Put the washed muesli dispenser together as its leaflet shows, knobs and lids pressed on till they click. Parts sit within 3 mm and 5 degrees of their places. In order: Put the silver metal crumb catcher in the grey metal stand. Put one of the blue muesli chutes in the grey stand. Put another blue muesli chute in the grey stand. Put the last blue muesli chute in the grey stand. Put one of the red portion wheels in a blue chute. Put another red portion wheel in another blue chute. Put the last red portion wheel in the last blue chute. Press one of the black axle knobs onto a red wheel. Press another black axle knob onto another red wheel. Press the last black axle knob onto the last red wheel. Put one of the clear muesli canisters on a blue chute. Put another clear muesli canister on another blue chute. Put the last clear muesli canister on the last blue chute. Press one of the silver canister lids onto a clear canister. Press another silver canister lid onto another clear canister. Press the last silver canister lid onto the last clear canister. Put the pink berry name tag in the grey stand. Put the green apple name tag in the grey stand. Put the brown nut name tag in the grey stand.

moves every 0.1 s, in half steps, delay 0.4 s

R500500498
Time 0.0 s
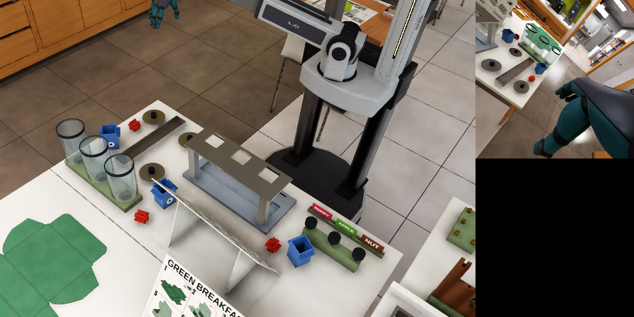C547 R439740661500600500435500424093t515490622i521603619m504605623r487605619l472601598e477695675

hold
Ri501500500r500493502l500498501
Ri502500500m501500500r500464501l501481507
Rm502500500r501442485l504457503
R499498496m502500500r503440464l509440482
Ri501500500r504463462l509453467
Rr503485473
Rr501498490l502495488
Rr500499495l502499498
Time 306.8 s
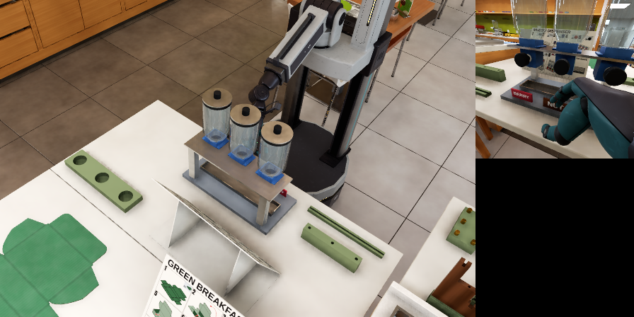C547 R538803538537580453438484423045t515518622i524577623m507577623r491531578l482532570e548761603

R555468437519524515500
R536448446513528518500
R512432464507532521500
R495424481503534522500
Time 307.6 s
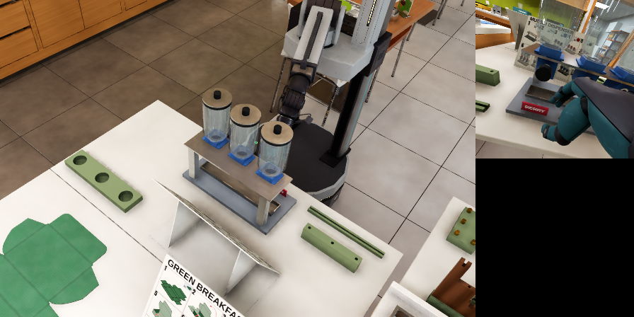C547 R553794521513592462422485439045t515517622i524577623m507577623r492531578l482532570e573749583

R458450527498534525500
R454462532498534527500
R450472532494530527500
R441480534492528528500
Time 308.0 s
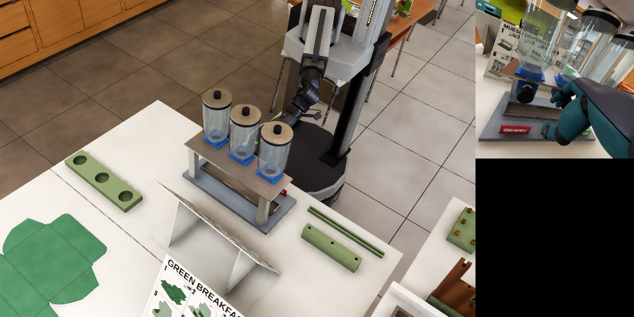C547 R549780521492592461414474457045t515517622i524577623m507577623r492531578l482532570e581739579

R426484532488526528500
R414484530482524527500
R419488515483518521500
R435494496490512514500
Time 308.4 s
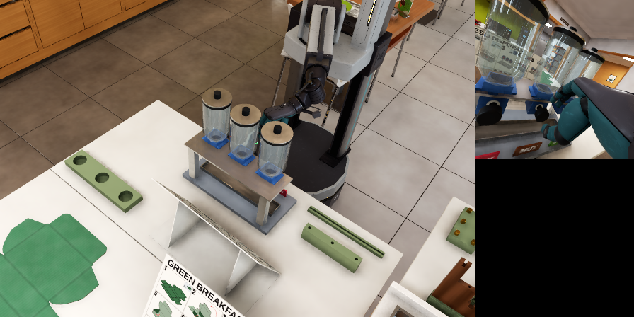C547 R539769527464586464413455481045t515517622i524577623m507577623r492531578l482532570e584737579

R460498488495506507500
hold
R494502501
hold
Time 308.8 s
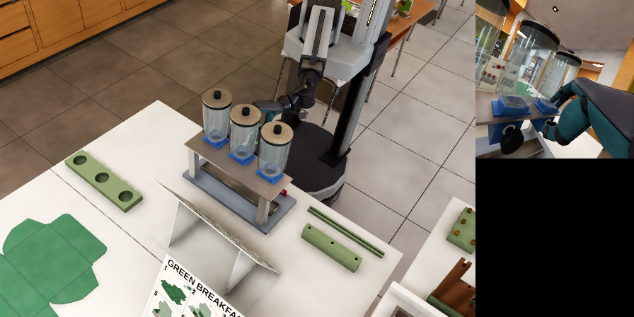C547 R523765532444573462421439500045t515517622i524577623m507577623r492531578l482532570e578743579

hold
hold
R494500499
R492500499502502502500
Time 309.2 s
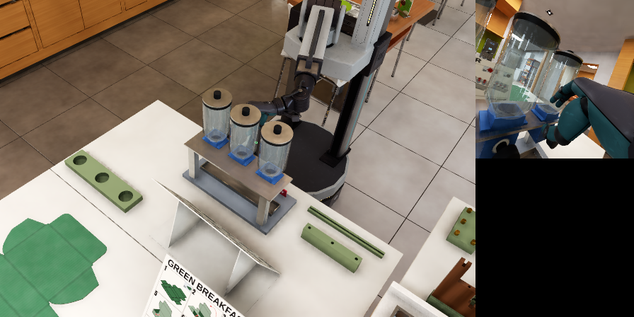C547 R518765531440571462423437503045t515517622i524577623m507577623r492531578l482532570e575744576

R490500500
R490500500500500500500
R490500500
R492500499
hold
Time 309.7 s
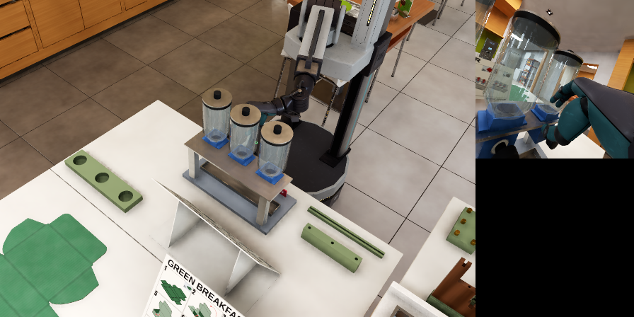C547 R517765531440571463423436503045t515517622i524577623m507577623r492531578l482532570e574744576

R496500501
hold
hold
R494500501
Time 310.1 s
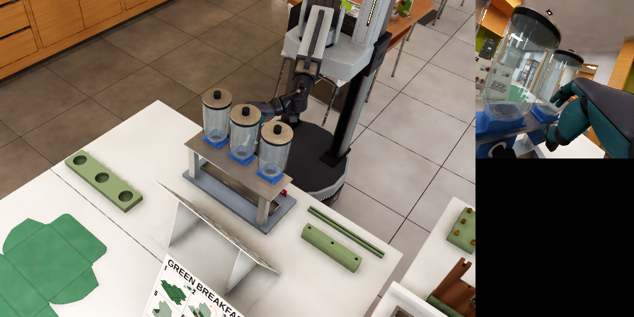C547 R516765531440571463423436503045t515517622i524577623m507577623r492531578l482532570e573744575

hold
R494500499
R494500499
hold
Ri500501500
Ri499502500
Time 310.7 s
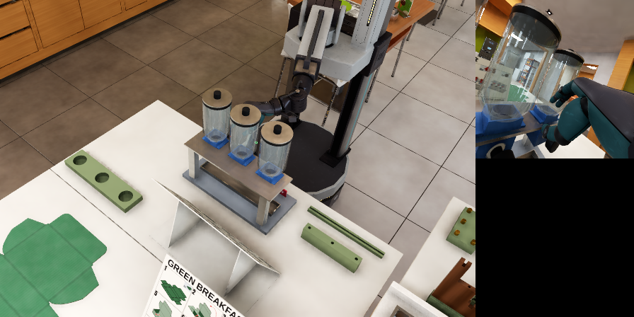C547 R515765531440571463423436503045t515517622i524577623m507577623r492531578l482532570e573744575

hold
hold
R494502501
hold
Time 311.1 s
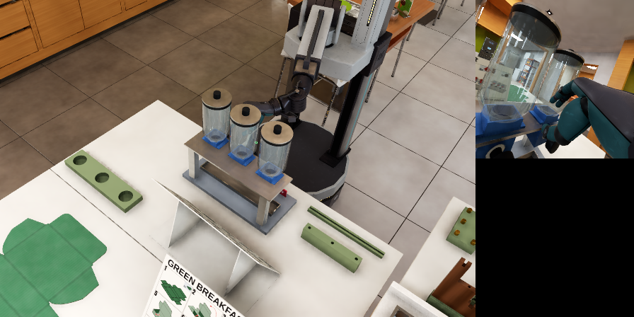C547 R515765530440571463423436503045t515517622i524576623m507577623r492531578l482532570e572744575

R494500501i501502500
hold
R500500500
R510500500
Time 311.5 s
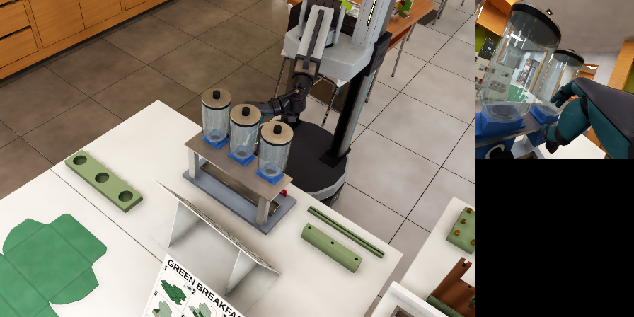C547 R515765531440571463423436503045t515517622i523577623m507577623r492531578l482532570e572744575

R528500508i500501500
R547500513i500499500
R571500501
R592500479
R599502458
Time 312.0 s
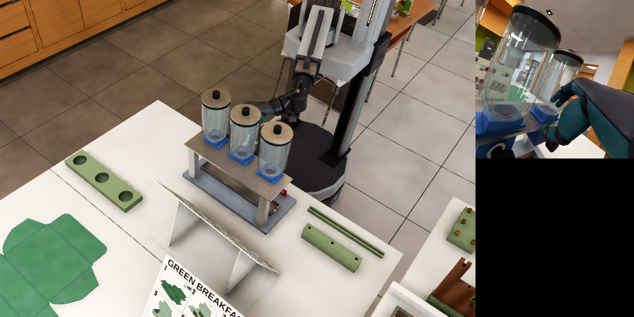C547 R516765531440571463423436503046t515517622i524579623m507577623r492531578l482532570e573744575

R596502444
R595502436
R592500431
R585500426
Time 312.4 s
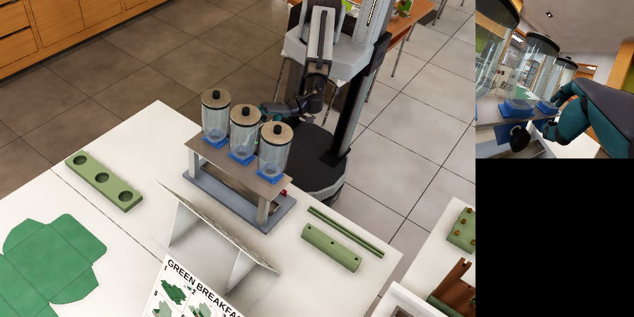C547 R530764530440570463423436503046t515517622i524578623m507577623r492531578l482532570e585744576

R580500418
R569500410
R550500407
R512500423
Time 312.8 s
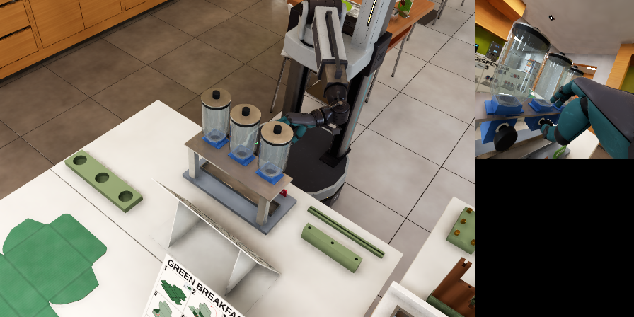C547 R551765518439570463423436504046t515517622i524578623m507577623r492531578l482532570e602745564

R484500448
R478500477
R489500494
hold
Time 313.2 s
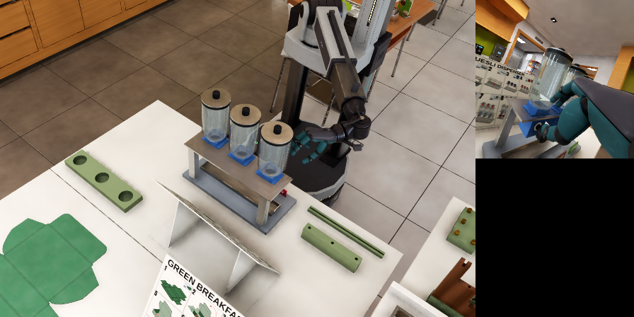C547 R566765497439570463423436503046t515517622i524578623m507577623r492531578l482532570e614745545

hold
R492500501
R490500500
R488498500
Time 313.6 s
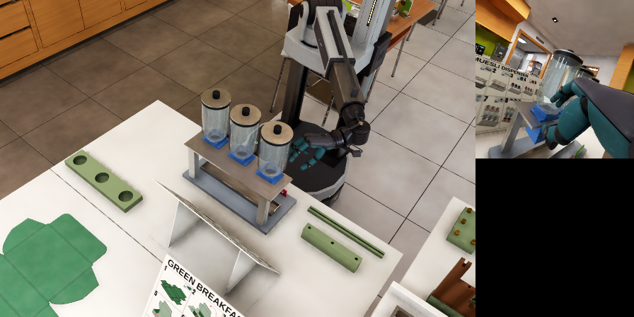C547 R563765493440571463423436503046t515517622i524578623m507577623r492531578l482532570e612745539

R490498500
R490500500
R492500499
hold
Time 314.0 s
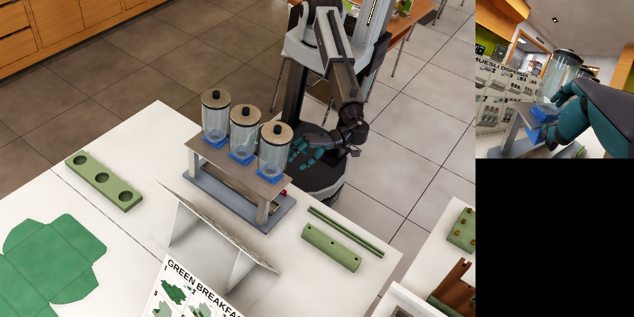C547 R562765493440571463423436503046t515517622i524578623m507577623r492531578l482532570e612745539

R496500501
hold
hold
R519498505
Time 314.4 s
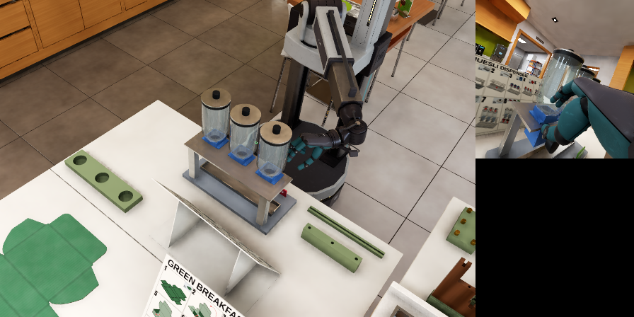C547 R561765493440571463423436503045t515517622i524577623m507577623r492531578l482532570e610745539

R543494513
R561480537
R564464561500500498500
R563456575
R559456576
R549464563
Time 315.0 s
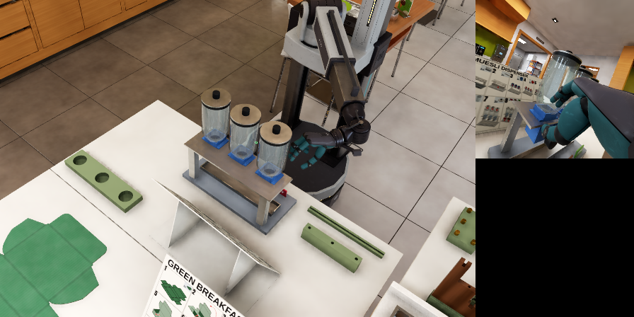C547 R564764493440571463423436503045t515517622i524577623m507577623r492531578l482532570e614744540

R536474547
R518486525
hold
hold
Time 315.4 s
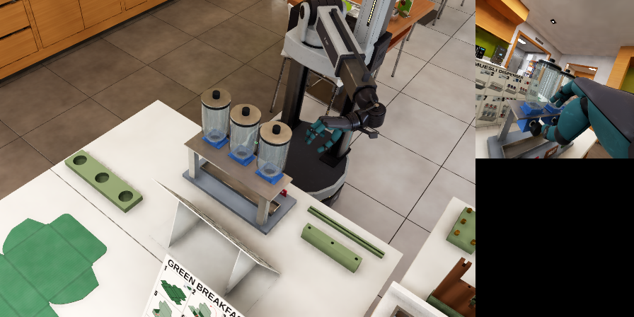C547 R579756508440571462423437503045t515517622i524578623m507577623r492531578l482532570e625737554

hold
R496498501
hold
hold
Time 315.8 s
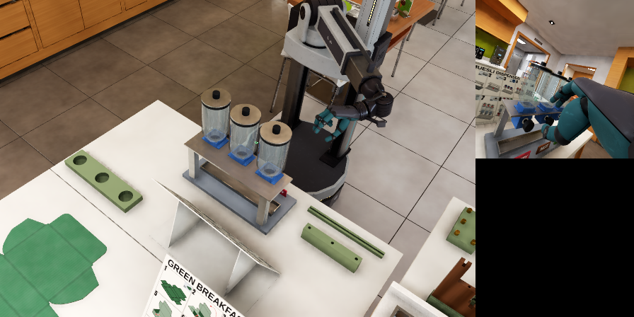C547 R584752515440571462423437503045t515517622i524578623m507577623r492531578l482532570e629734560

R496498501
hold
hold
hold
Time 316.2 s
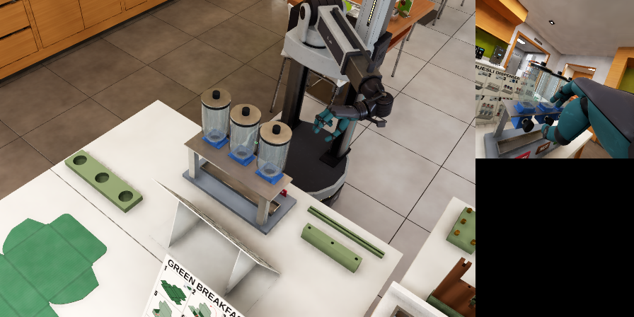C547 R584752515440571463423437503045t515517622i524578623m507577623r492531578l482532570e629734560

hold
hold
hold
hold
